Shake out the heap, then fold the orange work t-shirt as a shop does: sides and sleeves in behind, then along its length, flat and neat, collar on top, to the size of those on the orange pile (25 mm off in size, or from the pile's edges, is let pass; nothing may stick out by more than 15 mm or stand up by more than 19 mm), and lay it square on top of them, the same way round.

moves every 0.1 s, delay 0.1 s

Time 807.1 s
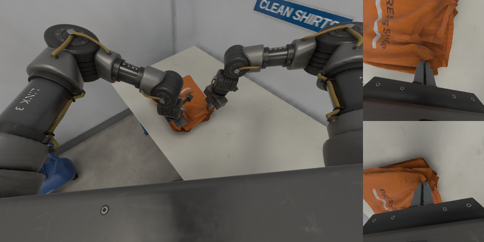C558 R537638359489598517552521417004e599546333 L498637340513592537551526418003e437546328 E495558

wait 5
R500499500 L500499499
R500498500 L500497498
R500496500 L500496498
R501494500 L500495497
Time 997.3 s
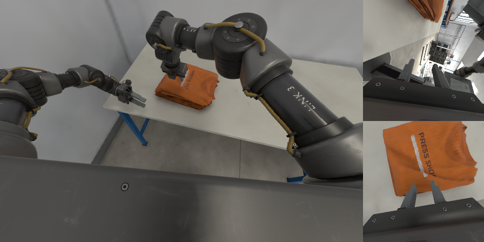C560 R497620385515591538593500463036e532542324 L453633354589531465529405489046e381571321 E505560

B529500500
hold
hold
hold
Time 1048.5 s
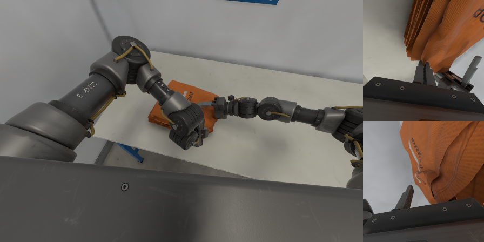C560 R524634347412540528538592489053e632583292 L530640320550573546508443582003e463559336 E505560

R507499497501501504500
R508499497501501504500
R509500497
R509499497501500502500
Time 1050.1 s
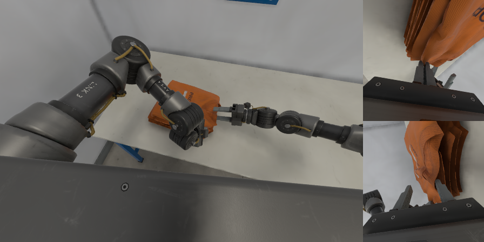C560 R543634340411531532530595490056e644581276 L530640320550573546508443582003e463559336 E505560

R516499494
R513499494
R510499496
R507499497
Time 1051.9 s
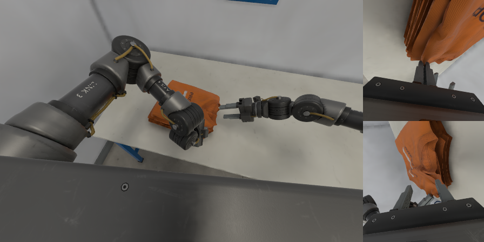C560 R548628338421556524552583479059e646567280 L530640320550573546508443582003e463559336 E505560

R490493503492499484500
R488495503492499484500
R488498503492498484500
R487500503492498485500
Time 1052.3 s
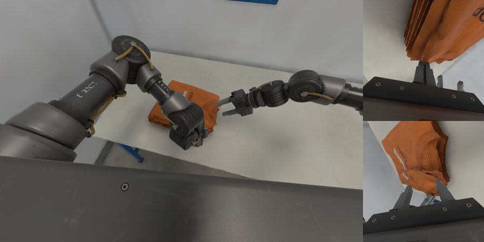C560 R544626340435574516569566471059e638559294 L530640320550573546508443582003e463559336 E505560

R483502503492499485500
R479503503492499484500
R475503504492499484500
R472502504492499484500e445479540
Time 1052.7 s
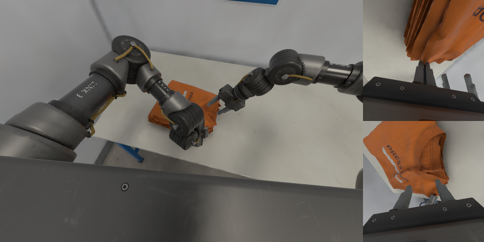C560 R536627341453588505582546466059e622552310 L530640320550573546508443582003e463559336 E505560

R471502503492499484500e441479537
R471501503492499484500e439481533
R472502502492499485500e436486526
R474503502493499485500e438487521
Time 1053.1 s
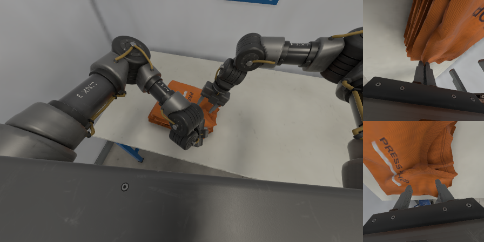C560 R525628342473596494590523463059e598545323 L530640320550573546508443582003e463559336 E505560

R477505501494499487500
R480507499495499489500
R484513497496499491500
R487515498497499493500
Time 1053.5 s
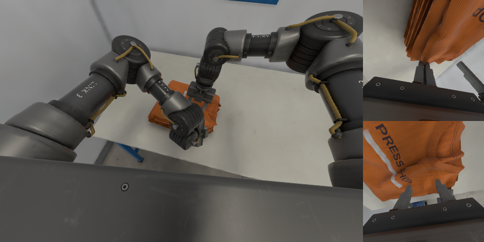C560 R516631342489598486593505463059e577543328 L530639320550573546508443582003e463559336 E505560

R490515498498500496500
R493511498499500497500e483502501
R497506498e490497500
hold
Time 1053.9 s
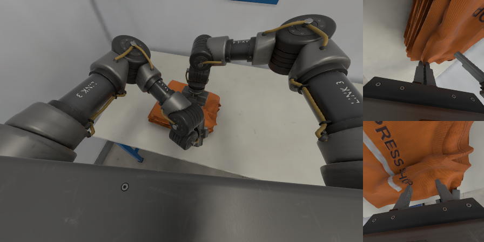C560 R513635342494599484593500464059e569544329 L530639320550573546508443582003e463559336 E505560

R500500500
hold
hold
hold
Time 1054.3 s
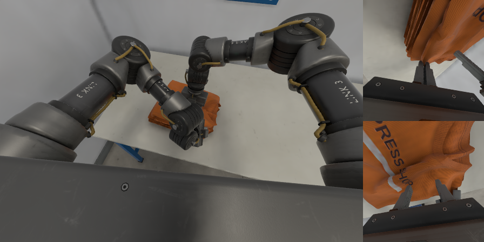C560 R513636342494599484593500464059e569544329 L530640320550573546508443582003e463560336 E505560

hold
R500505499499500500500
R500510499
R500514500
R500514501
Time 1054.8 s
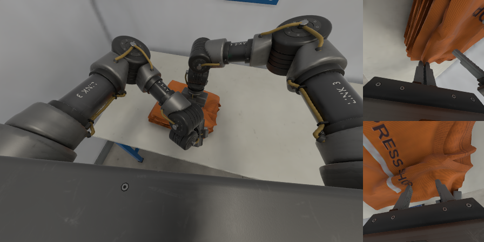C560 R513638342494598483593500464059e568547329 L530640320550573546508443582003e463559336 E505560

R500511500
R499507499
hold
R500499500
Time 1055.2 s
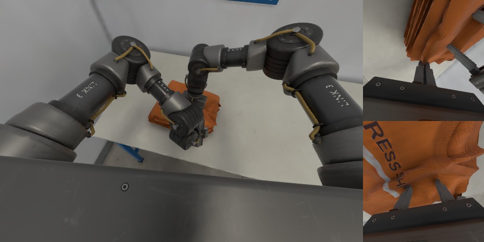C560 R513642342494598483593500464059e567549329 L530640320550573546508443582003e463559336 E505560

R500492500
R500486501
R502487504
R504493508
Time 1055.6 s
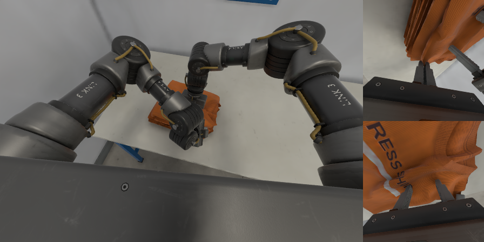C560 R513639342494598483593500464059e568546329 L530640320550573546508443582003e463559336 E505560

R505498511
R504503511
R503509507
R501513503
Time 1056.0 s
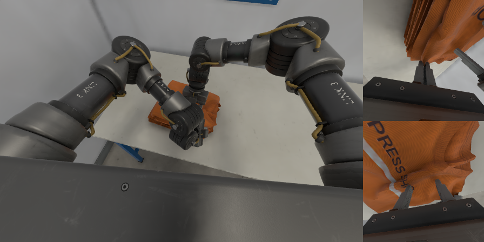C560 R515639346494598483593500464059e567547329 L530640320550573546508443582003e463559336 E505560

R500511500
R499507500
hold
R500499500
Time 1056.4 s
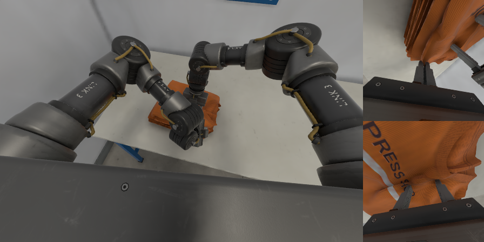C560 R515643346494598483593500464059e567549329 L530640320550573546508443582003e463559336 E505560

R500491500
R500485500
R502487504
R504493508
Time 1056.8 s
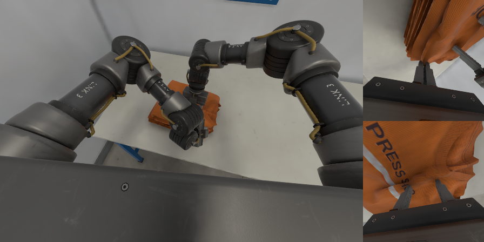C560 R515639346494598483593500464059e567546329 L530640320550573546508443582003e463559336 E505560

R505498511
R504502511
R502509507
R501514502
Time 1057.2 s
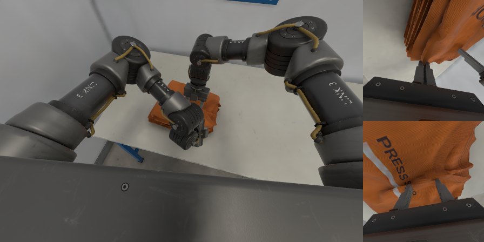C560 R516639351494598483593500463059e566547329 L530640320550573546508443582003e463559336 E505560

R500512500
R500507500
hold
hold
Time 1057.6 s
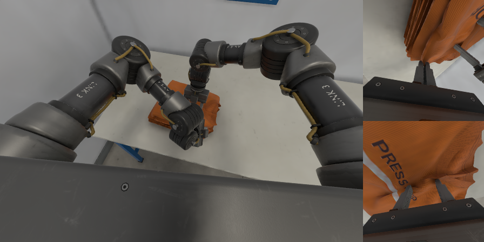C560 R516643351494598483593500464059e566549329 L530640320550573546508443582003e463559336 E505560

R500500500
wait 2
L500502500
L500503499
L500505498
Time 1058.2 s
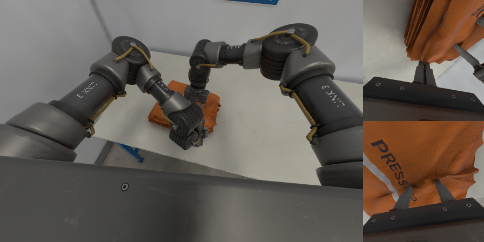C560 R516643351494598483593500464059e566549329 L530640320550573546508443582003e463560336 E505560

L500505498500500500505
hold
L499501500500500500512
L499499501e500496501
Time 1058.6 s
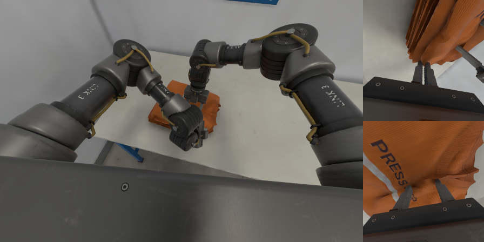C560 R516643351494598483593500464059e566549329 L530642320550573546508443582015e463562336 E505560

L500498502500500500508
L501497502
L500497502499500500508
L499497502
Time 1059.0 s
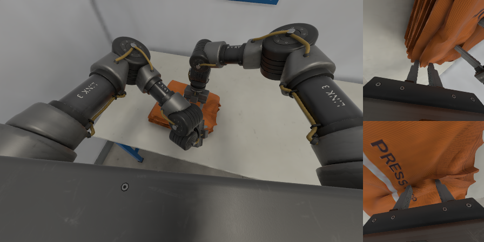C560 R516643351494598483593500464059e566549329 L529641320550573546508443582031e462560336 E505560

L499497501
L498496498
L497496494501500500503
L496495490
